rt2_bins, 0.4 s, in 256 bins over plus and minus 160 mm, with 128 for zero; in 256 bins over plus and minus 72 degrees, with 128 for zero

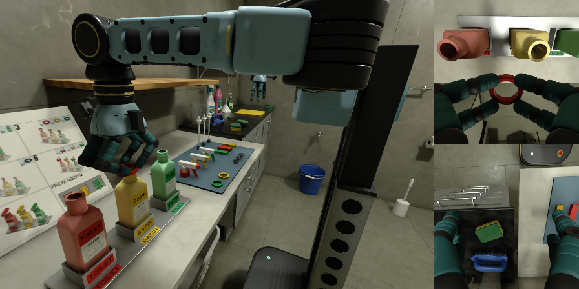R 348 -347 255, 0 0 -100, 0 100 0, 112, tips 19 -66 131, 19 66 131, -19 66 131, -19 -66 131. L 362 562 193, 0 -1 -100, 3 -100 1, 15, tips 19 15 109, 19 -16 109, -19 -17 109, -19 16 109. Base. Camera 70 795 376, 39 -86 -34, -90 -43 4

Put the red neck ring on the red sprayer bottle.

0 128 129 128 128 128 128 0 128 128 128 128 128 128 128 128 128 128 128 128 132 168 127 128 128 128 254 128 128 128 128 128 128 128 128 128 128 128 128 128 128 128
